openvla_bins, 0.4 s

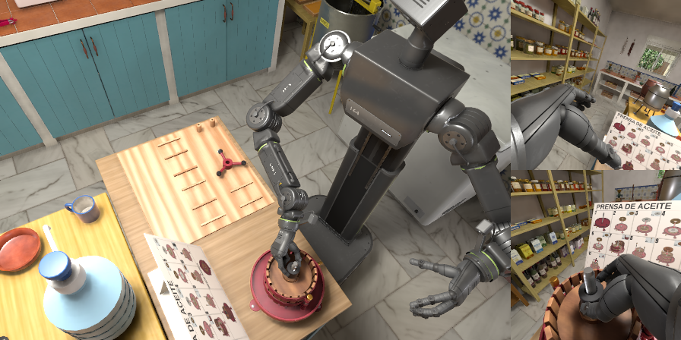R 107 286 1017, 39 87 29, -78 48 -39, 19, tips 14 17 104, 13 60 105, 5 38 53, -9 36 47, -18 35 43. L 321 228 704, -88 9 47, 28 -69 67, 81, tips 13 10 103, 18 -89 104, 3 -89 105, -11 -90 102, -24 -88 86. Base. Camera 1960, 6 -58 -81

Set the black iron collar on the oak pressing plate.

127 128 128 128 128 128 74 127 121 129 128 136 129 128 128 128 128 128 128 128 128 128 128 128 128 128 128 128 255 128 128 128 128 128 128 128 128 128 128 128 128 128 128 128 128 128 128
